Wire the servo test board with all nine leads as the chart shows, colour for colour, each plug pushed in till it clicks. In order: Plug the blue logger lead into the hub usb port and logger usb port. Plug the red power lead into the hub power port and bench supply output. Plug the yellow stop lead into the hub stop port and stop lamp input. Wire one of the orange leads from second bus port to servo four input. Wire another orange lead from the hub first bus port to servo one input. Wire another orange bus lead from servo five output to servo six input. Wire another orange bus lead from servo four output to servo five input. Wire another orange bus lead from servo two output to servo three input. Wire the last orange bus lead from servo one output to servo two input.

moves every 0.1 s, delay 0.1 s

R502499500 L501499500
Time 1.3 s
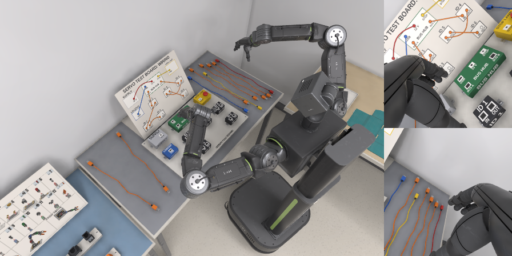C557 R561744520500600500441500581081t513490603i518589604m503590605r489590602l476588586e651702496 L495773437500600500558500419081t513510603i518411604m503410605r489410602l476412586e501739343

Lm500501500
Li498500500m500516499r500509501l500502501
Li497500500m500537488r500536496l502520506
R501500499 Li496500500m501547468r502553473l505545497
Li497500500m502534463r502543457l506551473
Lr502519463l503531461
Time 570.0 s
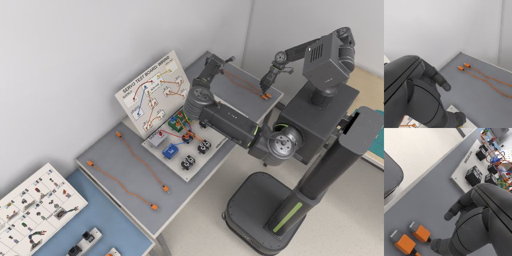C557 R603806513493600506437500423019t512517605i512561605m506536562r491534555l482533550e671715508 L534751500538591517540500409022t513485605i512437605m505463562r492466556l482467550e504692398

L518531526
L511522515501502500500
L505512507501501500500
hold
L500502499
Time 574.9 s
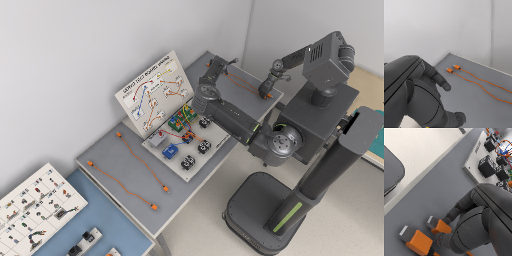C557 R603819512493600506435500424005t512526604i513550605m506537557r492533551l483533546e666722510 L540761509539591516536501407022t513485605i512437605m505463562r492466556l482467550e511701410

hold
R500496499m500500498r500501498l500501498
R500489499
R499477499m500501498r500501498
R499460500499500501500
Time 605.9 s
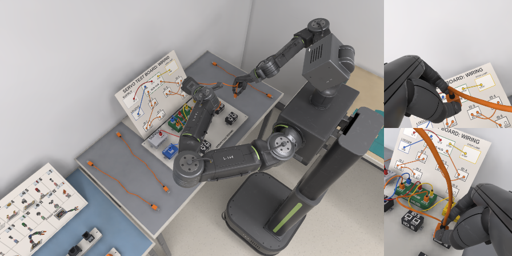C557 R552763472473590466420499560002t513530605i513550605m505538553r491535547l482535543e644709516 L498727450501583556573538443002t513471604i513450605m506462553r491465547l482465542e496697339

R501529498500502500500 L525559519491499488500e491515540
R500529497500502500500 L527560520491499488500
R500530497500502501500 L527560519491499488500
R500529497500502501500e493517498 L525561518492499489500
R499529497500502501500 L521562516493499491500
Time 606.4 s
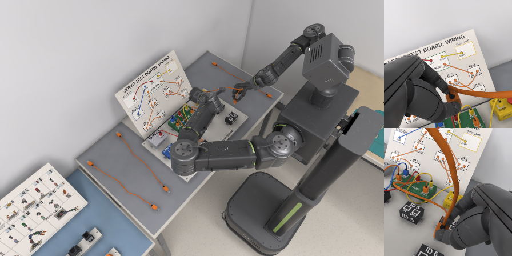C557 R553775471471590466422499563002t513530605i513550605m505538553r491535547l482535543e642717515 L508752457515588545579517441002t513471604i513450605m506462553r491465547l482465542e493704353

R499529497 L517564515495500494500e502533532
R499529497500502500500 L514565513497500496500e505537529
R499529497 L513566512498500497500e507538526
R500529497500502500500 L512564511e509539523
R500527497 L510560510499500499500e511538522
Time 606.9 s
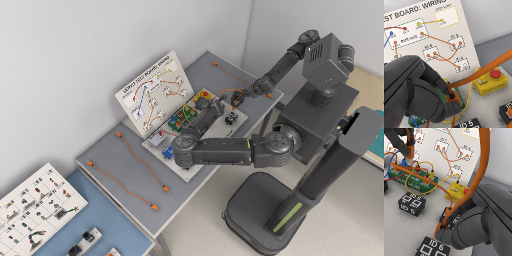C557 R552787470470589466424499565002t513530605i513550605m505538553r491535547l482535543e639724514 L515778463523589538580505440002t513471604i513450605m506462553r491465547l482465542e494718366

R500522497 L508549508e510531517
R500515498500501501500 L506536505500500499500e508522512
R500509499 L504521502e505513507
Le503507504
hold
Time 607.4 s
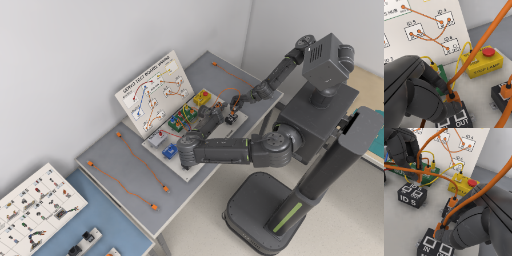C557 R552795470469589467425498566002t513530605i513550605m505538553r491535547l482535543e638729513 L518797466525589537580503440002t513471604i513450605m506462553r491465547l482465542e497729372

hold
hold
hold
L500499500
hold
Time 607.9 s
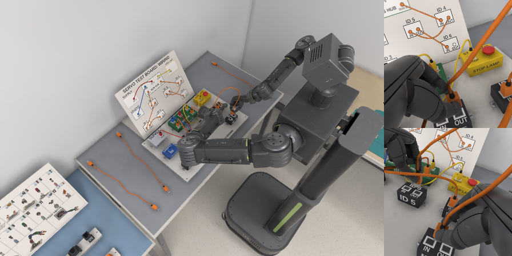C557 R552796470469589467425498566002t513530605i513550605m505538553r491535547l482535543e638730512 L518798466525589538580503440002t513471604i513450605m506462553r491465547l482465542e498730372

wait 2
L500501500500501500500t501485495i503514495r500499500
L499504500499502500500t501484494i503515494
L499508500499504499500
L498511500499505498500t501484494
L499511500499504498500
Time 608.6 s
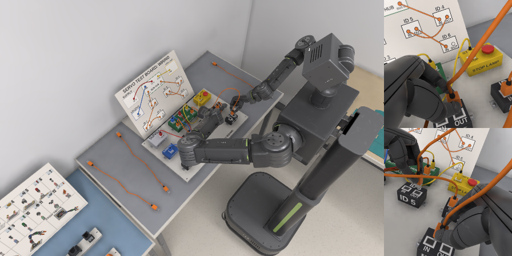C557 R552796470469589467425498566002t513530605i513550605m505538553r491535547l482535543e638730512 L518799467526590536579502439002t513470604i515450605m506462553r491464547l482465542e498730373

L499510500499503499500
L500509499
R501499499 L500508499
L501506499
L501505499
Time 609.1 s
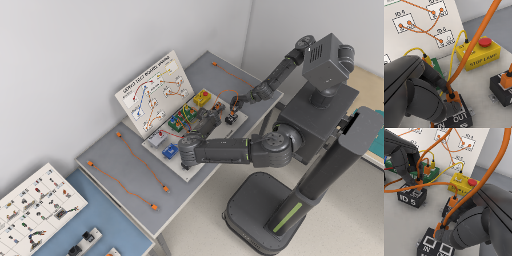C557 R552796470469589467425498566002t513530605i513550605m505538553r491535547l482535543e638730512 L517804467529589534576500435002t513470604i515450605m506462553r491464547l482465542e498731373

L500504499
L500504499
L500504499
hold
hold
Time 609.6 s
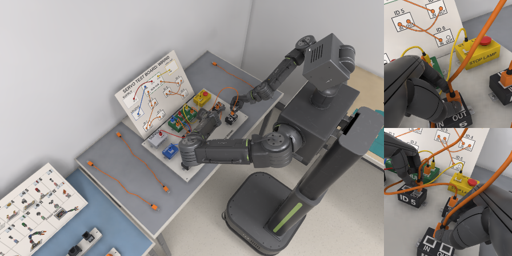C557 R552796469469589467425498566002t513530605i513550605m505538553r491535547l482535543e638730512 L518805467529589534576501435001t514470604i515450605m506462553r491464547l482465542e499732373

hold
hold
L500503499500499500500
L500502499500497500500
L500500499500495500500
L500499499500492500500
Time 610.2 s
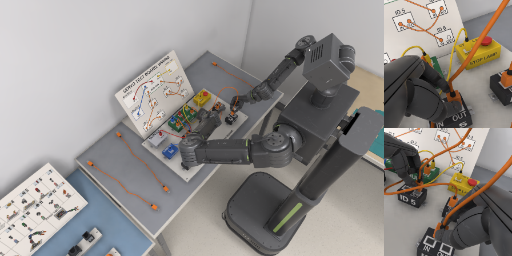C557 R552796470469589467425498566002t513530605i513550605m505538553r491535547l482535543e638730512 L517805467528589535577501436002t514470604i515450605m506462553r491464547l482465542e499732373

L501498499500491500500
L501498499500491500500
L501499499
L501500499500499500500
L501500499500503500500e499496502
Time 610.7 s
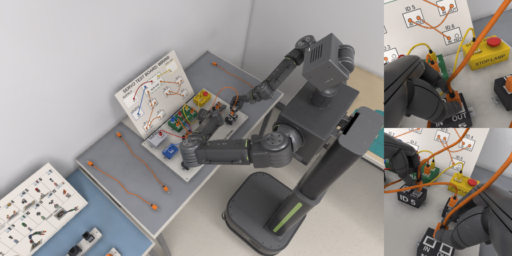C557 R552796470469589467425498566002t513530605i513550605m505538553r491535547l482535543e638730512 L517804467525589538583500445002t513470604i515450605m506462553r491464547l482465542e499734374

L500500499500507500500e498493503
L500500500500508500500
L499500500500508500500
hold
L500501499500501500500
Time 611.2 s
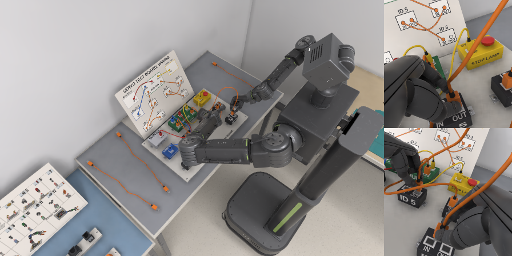C557 R552796470469589467425498566002t513530605i513550605m505538553r491535547l482535543e638729512 L517804467528589535578500437002t513470604i515450605m506462553r491464547l482465542e499732374

L501501499500496500500
L501501499500493500500
L501501499500492500500
L501501499500492500500
hold
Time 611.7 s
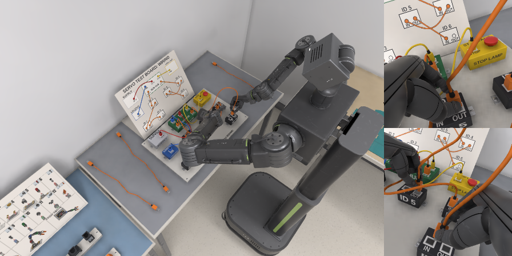C557 R552796470469589467425498566002t513530605i513550605m505538553r491535547l482535543e638729512 L517805467526589537582500442002t514470604i515450605m506462553r491464547l482465542e499733374

L501501499500499500500
L501502500500503500500
L501503500500505501500
hold
L501504499500503500500
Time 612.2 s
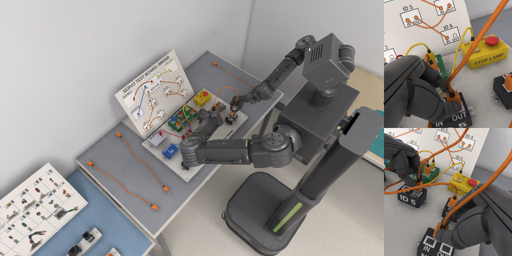C557 R552796470469589467425498566002t513530605i513550605m505538553r491535547l482535543e638729512 L517805467526589536581500442001t514470604i515450605m506462553r491464547l482465542e499734374

hold
L500503499
hold
hold
hold
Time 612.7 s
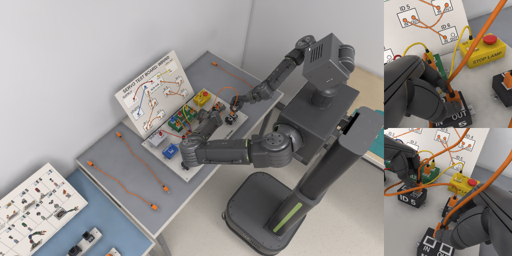C557 R552796470469589467425498566002t513530605i513550605m505538553r491535547l482535543e638729512 L517805467527589536580500440001t514470604i515450605m506462553r491464547l482465542e499734374

Lt501481492i502519492
Lt503471485i504528485l500500501
Lt503468483i505531482
hold
L501502500t504468483
L501504499t504468482
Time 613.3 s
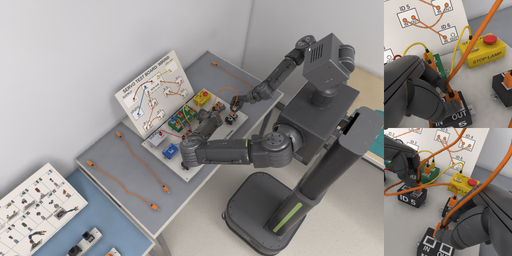C557 R552796470469589467425498566002t513530605i513550605m505538553r491535547l482535543e638729512 L517805467527589536580500440000t513469604i514450605m506462553r491464547l482465543e499734374

L500506499
L500508499
L500510499
L500511499
L500512499
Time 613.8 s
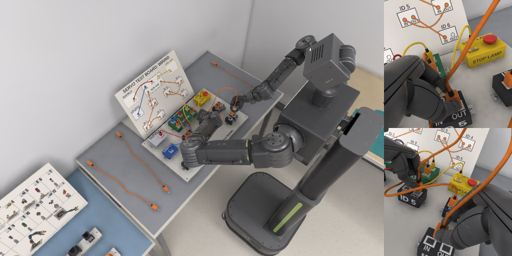C557 R552796469469589467425498566002t513530605i513550605m505538553r491535547l482535543e638729512 L517806467527589536580500440000t514469604i514450605m506462553r491464547l482465543e499734373

hold
hold
hold
hold
hold
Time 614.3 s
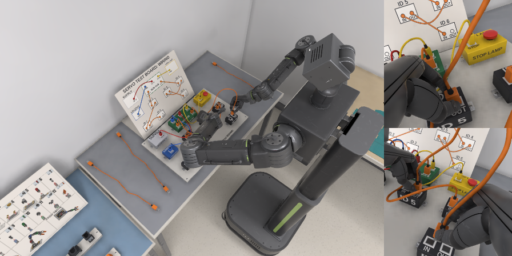C557 R552796470469589467425498566002t513530605i513550605m505538553r491535547l482535543e638729512 L517808466527589536580500440000t513469604i514451605m506462553r491464547l482465543e500736373

L500503500
Li506531481
L500502500t503473487i505526486m500500501r500501501
Lt501490495i502511495m500502503l501502502
L500501500t499507500i499494500m500500505r500503505l500501504
L501500500t499511501i499490501m500501507r500502506l501501506
L501498500t499512501i498488501r500501505l500501504
Lt499511501m500500504
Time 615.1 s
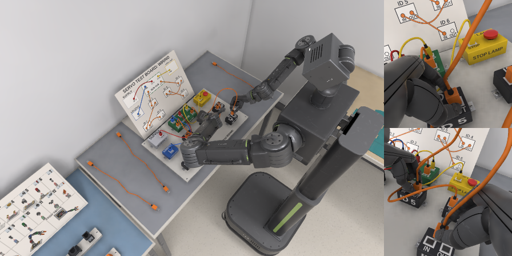C557 R552796470469589467425498566002t513530605i513550605m505538553r491535547l482535543e638729512 L517809467527589536580500440007t513474604i513447605m506463558r492467552l482467547e500736374

L501497499500501500500t499508500i499494500r500500502l500500501
L500495499500503499500t500501500i500498500e497492502
L500493500500505499500t500498500i500502500
L500491500500506498500t500497500
L500492500500505499500
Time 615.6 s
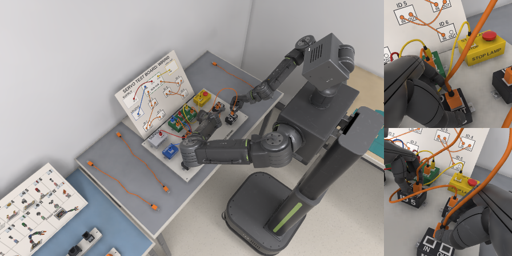C557 R552796470469589467425498566002t513530605i513550605m505538553r491535547l482535543e638729512 L517807467528589535579499438020t512483604i512438605m506463562r492467555l482467550e499734374

L500493499500504499500
L500496499t500499500
L500498499500502499500
hold
hold
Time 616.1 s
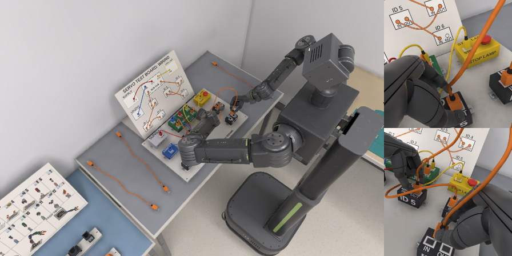C557 R552796470469589467425498566002t513530605i513550605m505538553r491535547l482535543e638729512 L517805467531589533575498434017t512481604i512440605m506463562r492467555l482467550e498731373

hold
Lt500499500i500502500
Lt500495500i500506500
hold
Lt500495500i500506500
Lt500496500i501506500
